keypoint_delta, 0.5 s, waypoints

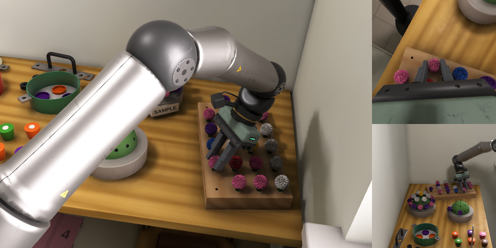R 99 666 706, -43 88 -19, -42 0 91, 27. Camera 736, 3 62 78, 100 -4 0

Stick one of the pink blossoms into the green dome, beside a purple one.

R500470500497500506502500495
